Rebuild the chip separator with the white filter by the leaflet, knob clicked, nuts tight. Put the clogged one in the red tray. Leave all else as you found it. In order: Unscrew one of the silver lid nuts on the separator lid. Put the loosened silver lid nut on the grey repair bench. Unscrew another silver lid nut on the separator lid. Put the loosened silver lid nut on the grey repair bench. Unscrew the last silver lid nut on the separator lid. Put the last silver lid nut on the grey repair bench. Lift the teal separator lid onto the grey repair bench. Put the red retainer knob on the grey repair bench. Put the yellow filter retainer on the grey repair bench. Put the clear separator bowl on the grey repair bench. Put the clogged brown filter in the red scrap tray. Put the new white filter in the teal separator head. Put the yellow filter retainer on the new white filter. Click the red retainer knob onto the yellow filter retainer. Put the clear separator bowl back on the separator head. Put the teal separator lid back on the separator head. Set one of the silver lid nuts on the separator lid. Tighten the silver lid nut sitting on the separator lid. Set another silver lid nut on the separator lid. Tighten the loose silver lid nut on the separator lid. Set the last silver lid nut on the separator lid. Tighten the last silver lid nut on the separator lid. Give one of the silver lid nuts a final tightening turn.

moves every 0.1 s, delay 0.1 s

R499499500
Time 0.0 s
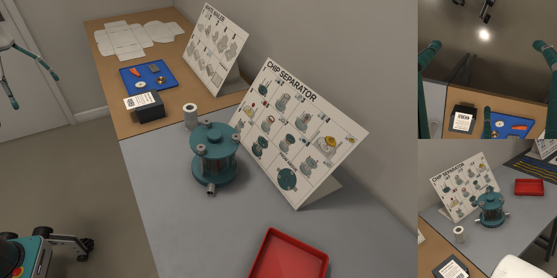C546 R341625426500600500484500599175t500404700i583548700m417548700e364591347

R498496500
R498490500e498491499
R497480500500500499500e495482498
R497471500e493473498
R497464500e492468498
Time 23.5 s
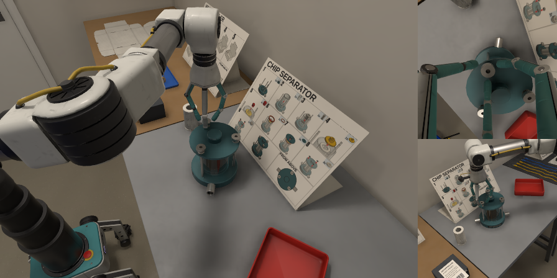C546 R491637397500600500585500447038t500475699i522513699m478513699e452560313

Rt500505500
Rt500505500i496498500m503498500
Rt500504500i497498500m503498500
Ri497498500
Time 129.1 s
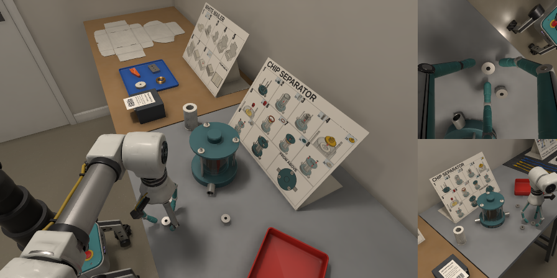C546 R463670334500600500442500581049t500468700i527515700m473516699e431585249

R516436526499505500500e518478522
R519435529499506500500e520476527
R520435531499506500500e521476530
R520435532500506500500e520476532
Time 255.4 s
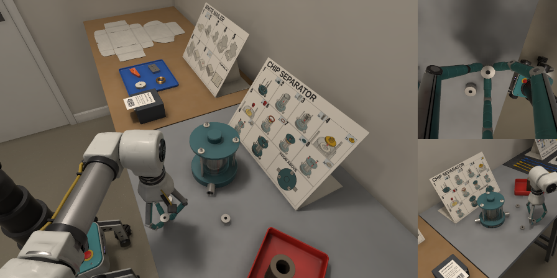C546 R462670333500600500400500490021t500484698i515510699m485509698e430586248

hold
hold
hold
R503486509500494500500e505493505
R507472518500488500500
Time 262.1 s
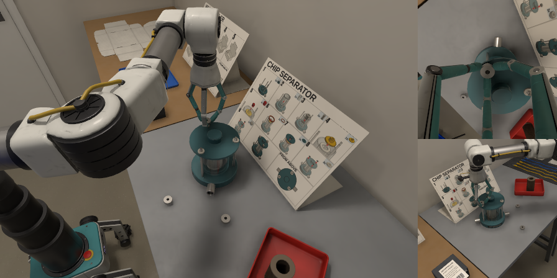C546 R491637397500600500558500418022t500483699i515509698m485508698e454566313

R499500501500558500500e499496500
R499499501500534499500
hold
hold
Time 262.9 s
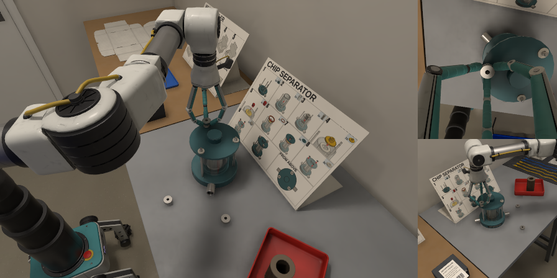C546 R491637397500600500510500401022t500483699i515509698m484508698e453564313

R499498501500496500500t500499500i501500500m499500500
R498498501500491500500t500499500i501501500m499500500
R498498500500472500500t500498500i502501500m499501500
R498498500500449500500t500498500m499501500
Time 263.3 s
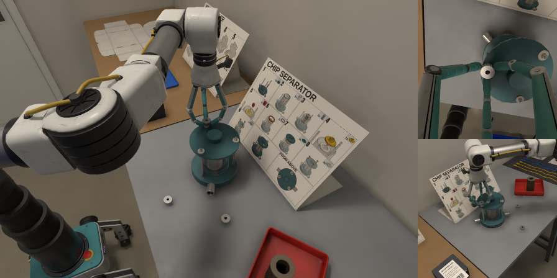C546 R491637397500600500521500402026t500481699i517511699m482509699e453565313

R499498500500432500500t500495500i504502500m496503500e501505500
R499499500500423500500t500495500i505502500
R499499500499420500500t500496501i504502501m497502501
R498499500499419500500t500498501i503501501
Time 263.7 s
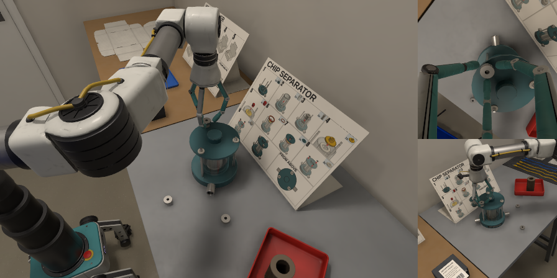C546 R491637397500600500588500453038t500475699i522513699m478512699e454567313

R498499501500418500500e501506501
R498498501500418500500t500499500m499501500
R499499500500418500500
R499499500500419500500e501505502
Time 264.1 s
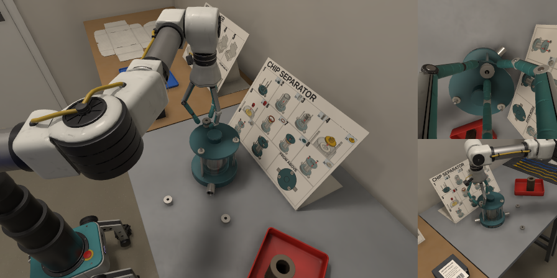C546 R491636397500600500596500528039t500474700i523513700m477513699e454568313

R499499500500419500500
R498499501500418500500
R498499501500418500500e500503500
R498499501500418500500
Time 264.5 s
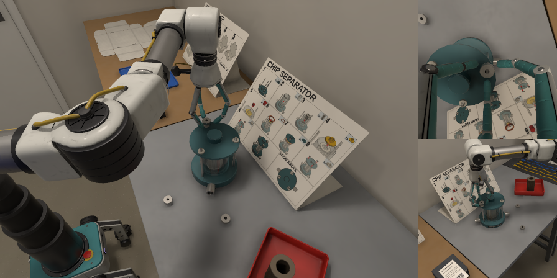C546 R491637397500600500540500592040t500474700i523513700m477513699e454570313

R499498501500418500500
R498498501500418499500
R498499500500418499500e501504501
R498499500499419499500
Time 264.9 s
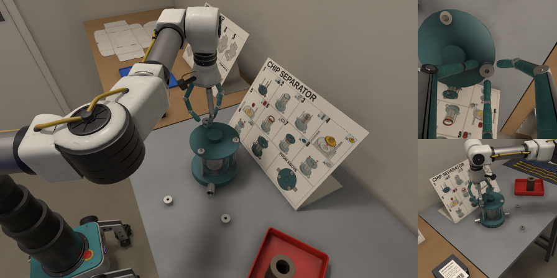C546 R491636397500600500454500589040t500474700i523513700m477513699e454571313

R499499500499419500500
R499498501499418500500e499502500
R499499501500418500500
R498498500500422500500
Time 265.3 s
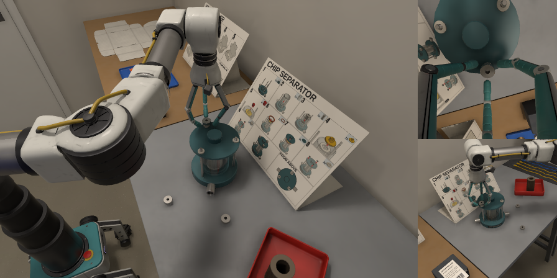C546 R491636397500600500402500521040t500474700i523513700m477513699e454572313

R498499500500443500500
R498500500500467500500
hold
hold
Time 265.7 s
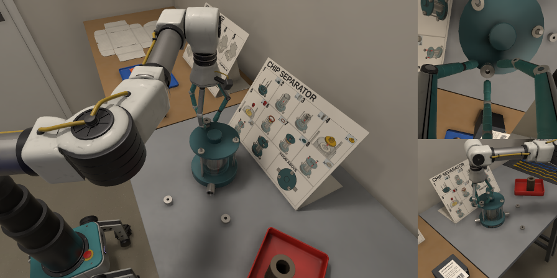C546 R491637397500600500404500472040t500474700i523513700m477513699e454573313

hold
hold
Rt500503500i497498500m502499500
Rt500506500i495497500m504498500
Rm504498500
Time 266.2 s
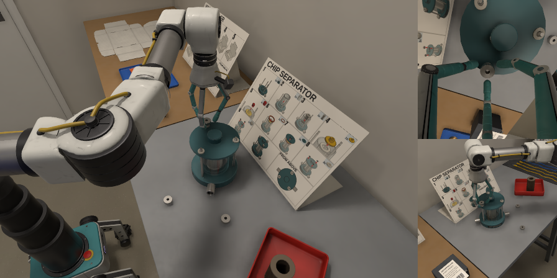C546 R491637397500600500404500471035t500477700i520512700m479512699e454573313

Rt500506500i495497500m504498500
Rm504498500
Rt500501500i499499500m501499500
Rt500506498i492495497m507496498
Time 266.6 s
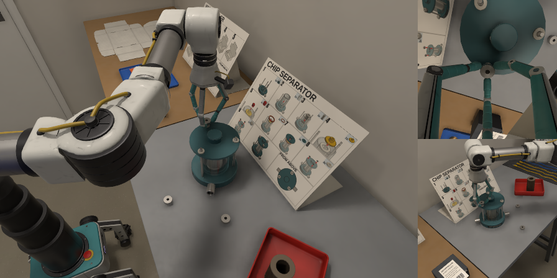C546 R491637397500600500404500472025t500481700i516510700m483510699e454573313

Rt500508497i489494496m509495497
R499498501500504500500i490494496m508495497
R499498501500524500500t500509497i489493496m510494496e500497501
R498498501500548499500t500511496i485491494m513492495
R498498500500568499500t500512496i483491494m514491495
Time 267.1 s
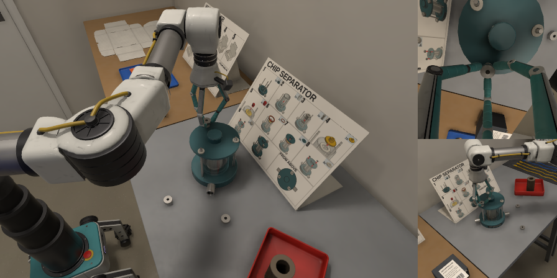C546 R491637397500600500400500491023t500483699i516509699m485510699e454572313

R498498500500577500500e500497500
R498498501500581500500
R498498501500582500500
R498498501500583500500t500514495i480490492m516490493e500498501
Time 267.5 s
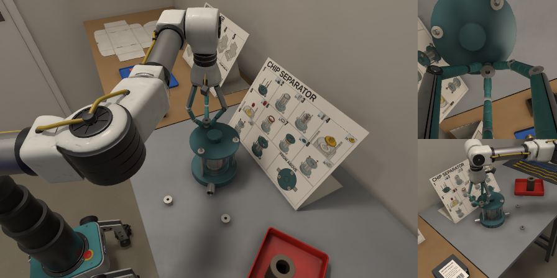C546 R491637397500600500435500576022t500483699i516509699m485509699e454571313

R498498501500583500500t500516495i478489491m518488493
R498498501500583500500t500518494i475488490m520487492e499495499
R498498501500583500500
R498498501500582499500
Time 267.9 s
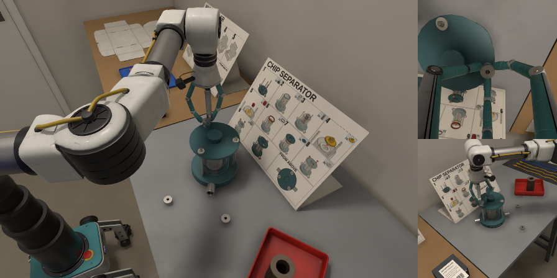C546 R491637397500600500508500600022t500483699i515509699m485509699e454570313

R499498501500582499500i476488490m520488491e500497501
R499498501500583500500
R499498501500583500500e500494499
R499498501500583500500
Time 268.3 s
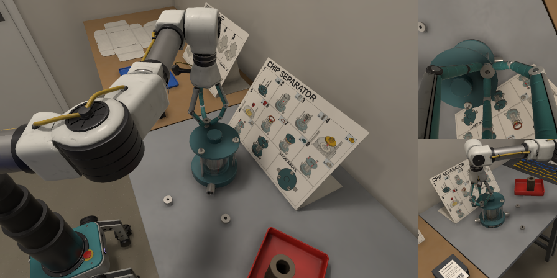C546 R491637397500600500582500557022t500483699i515509699m485508698e454569313

R499498501500583499500
R499498501500583499500
R499498501500583499500e499496500
R499498500500583500500
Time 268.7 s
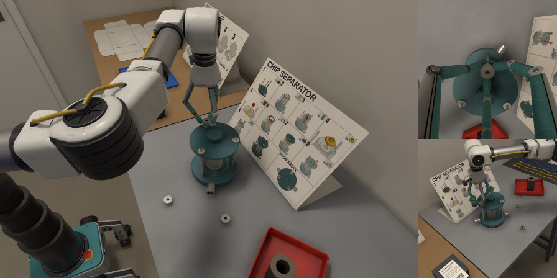C546 R491637397500600500596500472022t500483699i515509699m484508698e454568313

R499498500501583500500e500493500
R499498500501583500500
R499498500500578499500
R499498500500558499500
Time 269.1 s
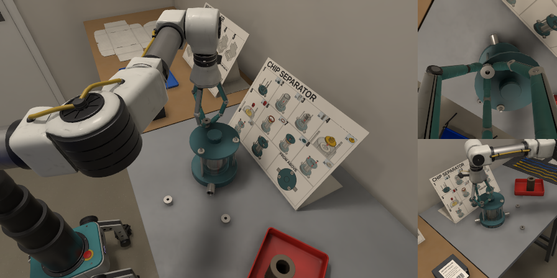C546 R491637397500600500539500408022t500483699i515509699m484509698e454566313

hold
R499498500500515500500t500514495i481489492m518490493
Rt500511497i484491494m515492495
hold
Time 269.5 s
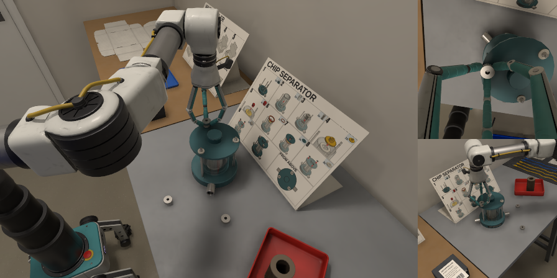C546 R491637397500600500510500401022t500483699i515509699m484509699e453566313

Rt500513496i482490493m517491494
Rt500511497i485492495m514493495
R498498501500499500500t500504499i495497499m505497499
R498497501500498500500t500499500i501500500m499500500
R498498500500496500500t500499500i501501500m499501500
R499498500500491500500t500498500i501501500m498501500
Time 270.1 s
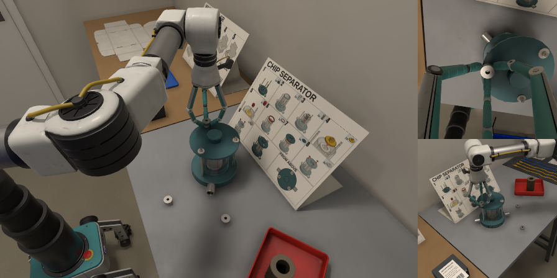C546 R491637397500600500511500401025t500482699i516510700m483510699e453566313

R498499500500471500500t500498500i502501500e500501500
R498499500500449500500t500494500i505503500m496503500
R498499501500432499500
R499499501500423499500t500496500i504502500m497502500e501504501
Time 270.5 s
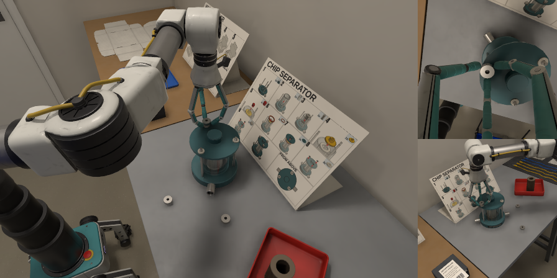C546 R491637397500600500543500410033t500477699i520512700m480512699e454566313

R499499500500420500500t500498500
R498498500500419500500m499500500
R498499501500418500500
R498499501500418500500e501506502
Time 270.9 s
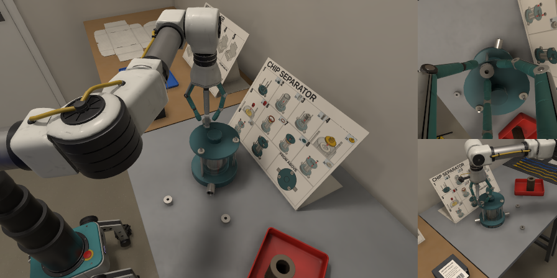C546 R491637397500600500596500473039t500474699i523513700m478513699e454568313

R498499501499418500500
R498498501499418500500
R498499500500418500500e501504502
R499499500500418500500
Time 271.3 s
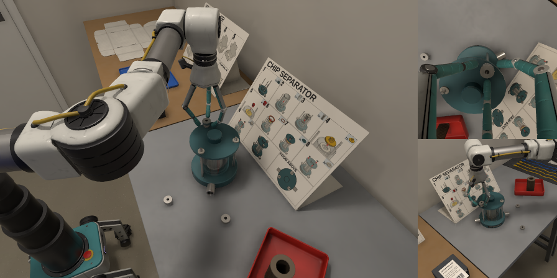C546 R491637397500600500582500558039t500474699i523513700m477513699e454569313

R499499500500419500500
R499498501500419500500e500504500
R498499501500419500500
R498499501500418500500e500503500
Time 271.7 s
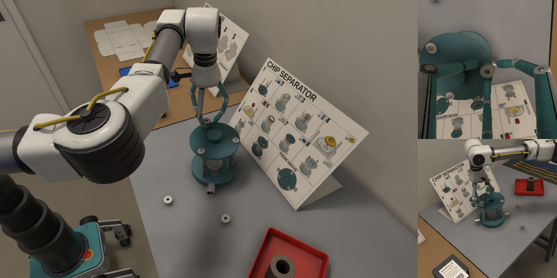C546 R491637397500600500497500600039t500474699i523513700m477513699e454570313

R498499500500418500500
R499499500500418499500
R499499500500418499500e500502499
R499499500500418500500
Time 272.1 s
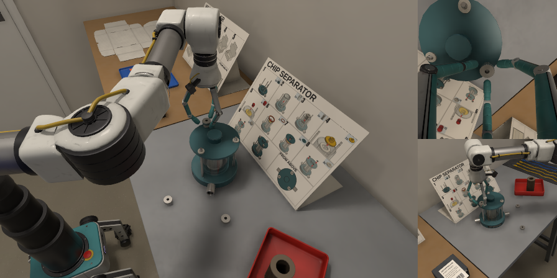C546 R491637397500600500428500569039t500474699i523513700m477513699e454572313

R498498501500418500500
R498499501499422500500
R498499501500443499500
R499499500500467499500
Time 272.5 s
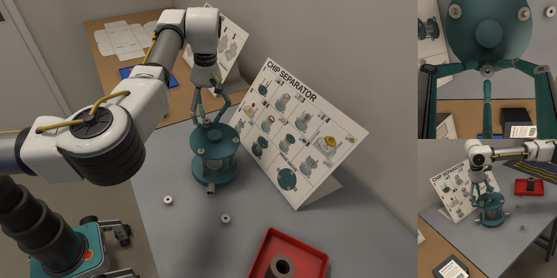C546 R491637397500600500400500490039t500474699i523513700m477513699e454573313

hold
R498498500500495500500
hold
hold
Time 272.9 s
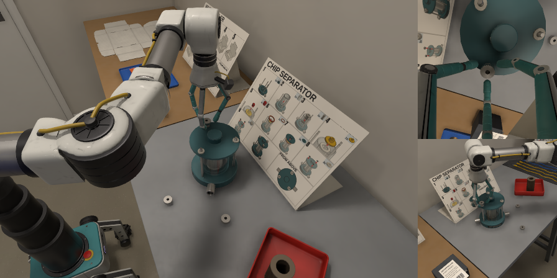C546 R491637397500600500404500471039t500474699i523513700m477513699e454573313

hold
Rt500502500i498498500m502499500
Rt500504500i496497500m504498500
Rt500504500i496497500
Rt500504500i495498500m504498500
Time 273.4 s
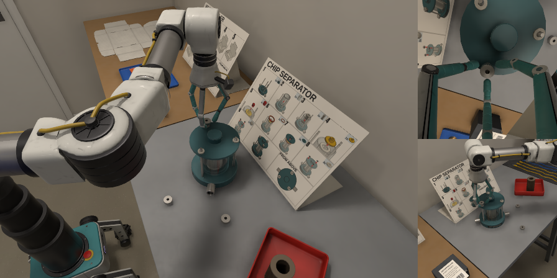C546 R491637397500600500404500471032t500477699i519511700m481511699e454573313

Rt500504500i496498500m504498500
Rt500504500
Rt500503499i494497498m505497498
R499499501t500509497i487493495m512493496
R499499501500504500500t500512496i482490493m516491494
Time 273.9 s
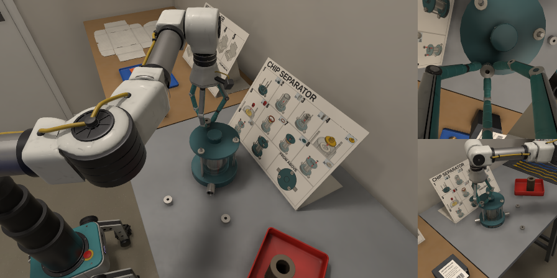C546 R491637397500600500404500471023t500482699i516509699m485509699e454573313

R499499501500525500500t500512496i483490493m516491494e500496501
R499498501500549500500i483489493
R499498501500568499500t500512496i482490493m516490494
R498498500500577500500i481490492m515488493e500498499
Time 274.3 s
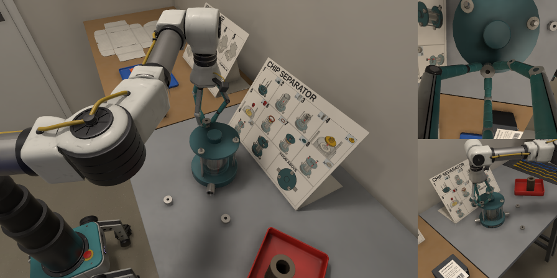C546 R491637397500600500400500510022t500483698i516508699m486510699e454572313

R498498500500581500500t500514495i478490491m517486492
R498498500500582500500t500516495i475488490m519485491
R499498501500583500500m520485491e500496502
R499498501500583500500i476489491
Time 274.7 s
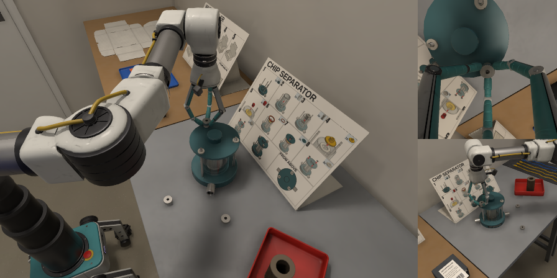C546 R491637397500600500444500583022t500482698i515508699m486509698e454571313

R499498501500583500500
R499498501500583500500e500498501
R499498501500583500500
R499498501500583500500e499495499
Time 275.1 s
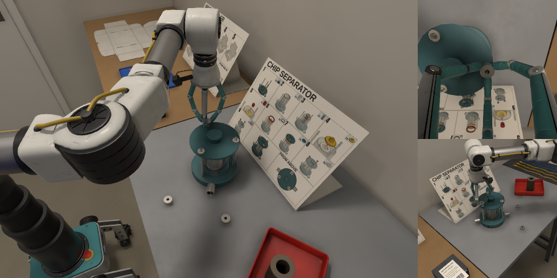C546 R491637397500600500529500596022t500482698i515508699m486509698e454570313

R499498501500583500500
R498498500500583499500
R498499500500583499500e500496500
R498499500500583500500
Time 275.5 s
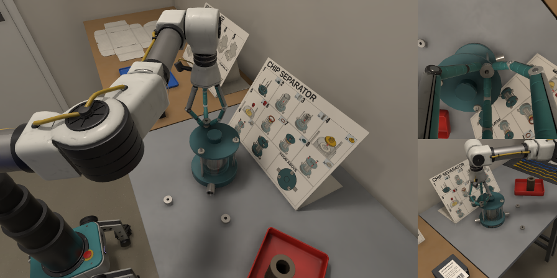C546 R491637397500600500596500527022t500482698i515508699m485509699e454569313

R498498500500583500500
R498498501500583500500e500496501
R498498501500582500500
R498498501500582500500
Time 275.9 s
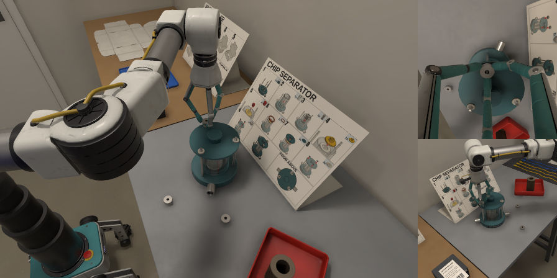C546 R491637397500600500587500451022t500482698i515508699m485509699e454567313

R498499501500583499500i477490491m520485491
R498498501500579499500
R498498501500558499500
R498498501500534500500
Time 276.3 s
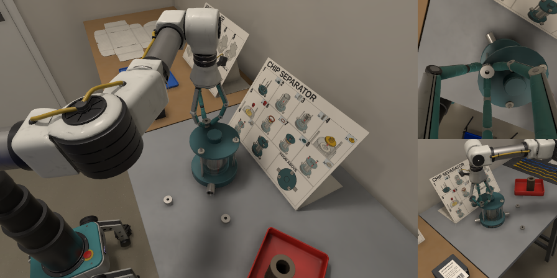C546 R491637397500600500523500403022t500482698i514509699m485508699e454567313

hold
Ri478486491m522487491
Re499492499
hold
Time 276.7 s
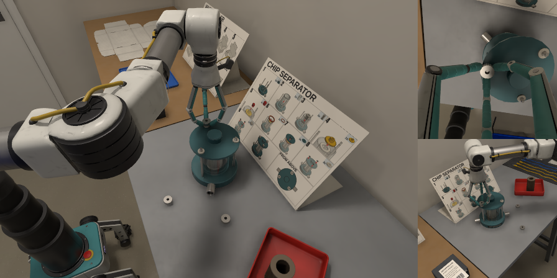C546 R491637397500600500510500401022t500483698i514510699m484508699e454567313

hold
hold
R498498501500499500500t500512496i484489493m517491493e499496500
R498498501500498500500t500504499i494496498m506497498e499497499
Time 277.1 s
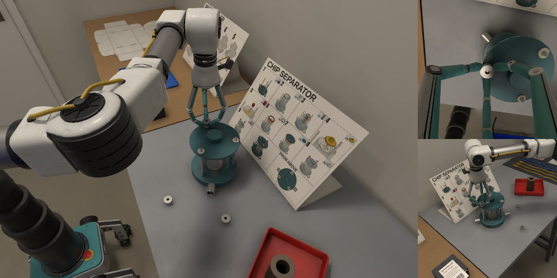C546 R491637397500600500510500401022t500483698i514510699m484508699e454566313

R498498501500496500500t500499500i501500500m499500500
R498498501500491500500t500499500i501501500m499500500
R499499500500472500500t500498500i501500500m499500500
R499499500500450500500t500497500i501500500m498501500
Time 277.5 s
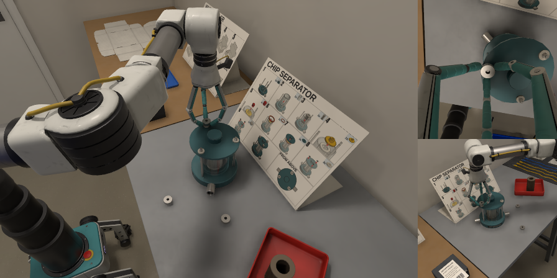C546 R491637397500600500526500404027t500481698i516512699m482508699e453565313

R499499500500432500500t500495500i505502500m495503500e501507500
R499499500500423500500t500495501i506502500m495504500
R498499500500420500500t500496501i505501500m497503500e501505499
R498499500500418500500
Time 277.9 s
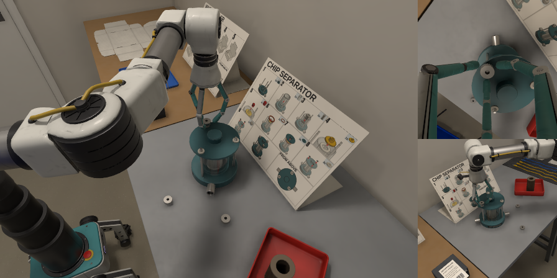C546 R491637397500600500582500443038t500475699i522514699m477512699e454567313

R499499500500418500500
R499499500500418500500t500499500e501506501
R499499500500418500500
R499498501500418500500e500502500
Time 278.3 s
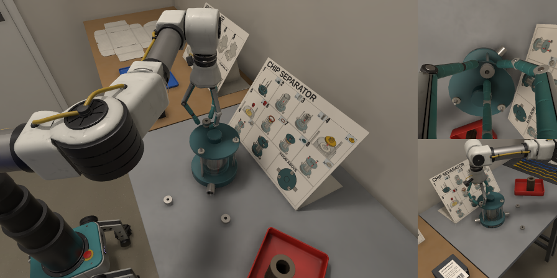C546 R491637397500600500592500538039t500474699i522513699m477513699e454569313

R498498501500418500500
R498498501500418500500
R498499501500418500500e500505499
R498499500500418500500
